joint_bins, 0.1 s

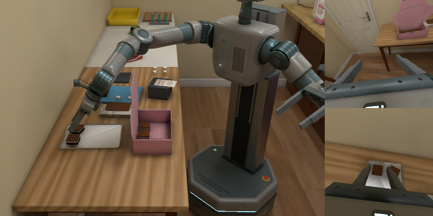R joints 98 7 -119 40 -98 70 82, 915 -236 913, 42 -40 -82, -69 -72 0, 59. L joints -14 51 66 138 -86 89 -10, 410 475 1047, 80 -32 -50, -45 -88 -15, 128. Torso joints 619. Base. Camera 1470 913 1708, -59 -63 -51, -73 69 -1

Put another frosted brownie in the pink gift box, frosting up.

124 127 128 123 128 125 128 117 128 128 128 128 128 128 128 255 128 128 128 128
